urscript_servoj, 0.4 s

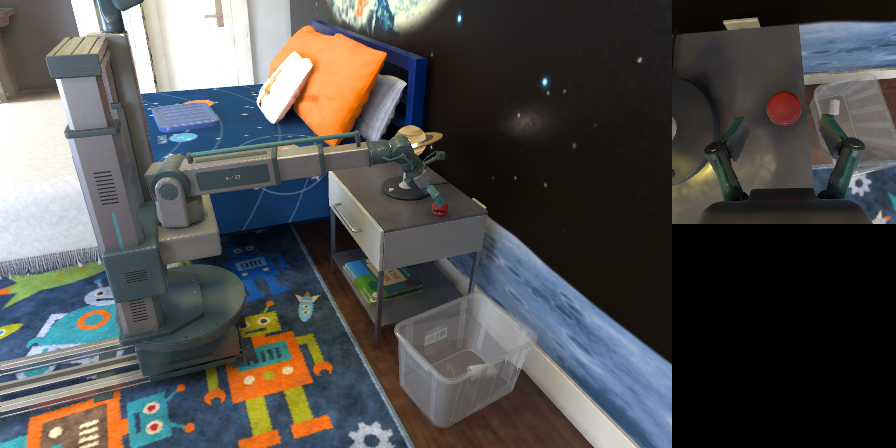R joints 14 96 119 118 8 -61 -14, 856 -178 575, 59 -2 -81, -4 -100 0, 88. Torso joints 198. Base. Camera 79 -1419 1275, 28 82 -49, 94 -33 0
servoj([0.2515, 1.6737, 0.119, 0.118, 0.1421, -1.0613, -0.2436])
rq_move(22)
set_torso([0.198])
set_base([0.000, 0.000, 0.0000])

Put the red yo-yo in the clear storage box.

servoj([0.2431, 1.6162, 0.133, 0.132, 0.1411, -1.0027, -0.2433])
